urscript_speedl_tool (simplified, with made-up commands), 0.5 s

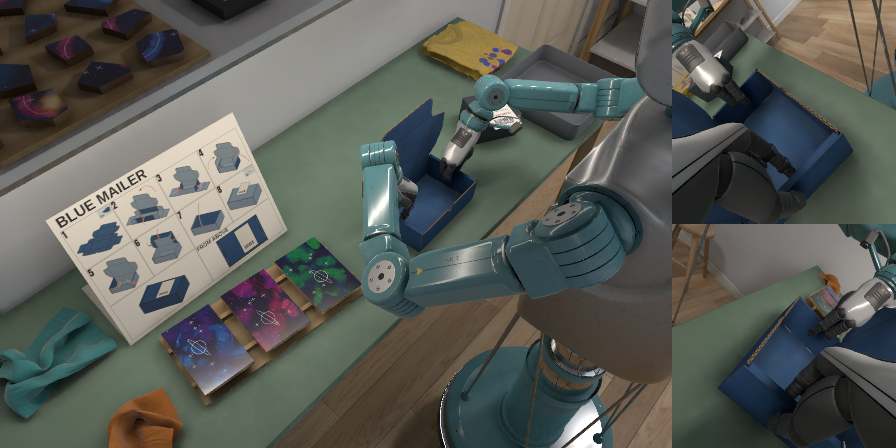R 288 1038 1005, -1 100 10, -72 6 -70, 0, tips 14 39 124, 16 57 124, 6 46 62. L 138 1025 857, -18 97 -17, -68 -24 -69, 5, tips 18 -36 124, 23 -69 128, 7 -44 70. Base. Camera 1856, 1 77 63, 100 -1 0

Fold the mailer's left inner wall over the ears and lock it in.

right: speedl(in_tool([0.000, 0.000, 0.000, 0.00, 0.00, 0.00]), a=5)
right: rq_move(255)
right: set_thumb([0.000, 0.000, 0.000])
right: set_index([0.000, 0.000, 0.000])
right: set_middle([0.000, 0.000, 0.000])
left: speedl(in_tool([0.002, 0.001, -0.002, 0.08, 0.00, -0.01]), a=5)
left: rq_move(255)
left: set_thumb([0.002, 0.008, 0.001])
left: set_index([0.005, -0.010, 0.004])
left: set_middle([0.000, 0.000, 0.000])
set_base([0.000, 0.000, 0.000])
